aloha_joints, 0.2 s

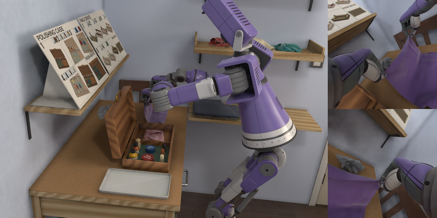R joints 48 40 -26 96 16 -44 33, 635 -268 132, 45 1 -89, 89 2 45, 0, tips 15 42 122, 17 54 125, 7 45 63, -10 43 56. L joints 91 24 -93 99 11 -57 79, 574 -55 128, 35 -13 -93, -86 34 -37, 0, tips 16 -41 123, 17 -55 124, 6 -45 62, -10 -43 56. Torso joints 463. Base. Camera -147 1474 826, 34 -85 -39, -92 -39 5
[1.594, 0.410, -1.631, 1.720, 0.188, -0.990, 1.378, 0.00, 0.016, -0.041, 0.123, 0.017, -0.055, 0.124, 0.006, -0.045, 0.062, -0.010, -0.043, 0.056, 0.836, 0.699, -0.453, 1.676, 0.286, -0.774, 0.579, 0.00, 0.015, 0.042, 0.122, 0.017, 0.054, 0.125, 0.007, 0.045, 0.063, -0.010, 0.043, 0.056, 0.463, 0.000, 0.000, 0.000]

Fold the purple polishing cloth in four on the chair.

[1.593, 0.399, -1.631, 1.644, 0.229, -0.929, 1.348, 0.00, 0.017, -0.056, 0.117, 0.020, -0.039, 0.117, 0.006, -0.045, 0.063, -0.010, -0.043, 0.056, 0.893, 0.661, -0.489, 1.588, 0.308, -0.774, 0.545, 0.00, 0.017, 0.055, 0.117, 0.020, 0.038, 0.117, 0.007, 0.044, 0.063, -0.010, 0.043, 0.056, 0.463, 0.000, 0.000, 0.000]
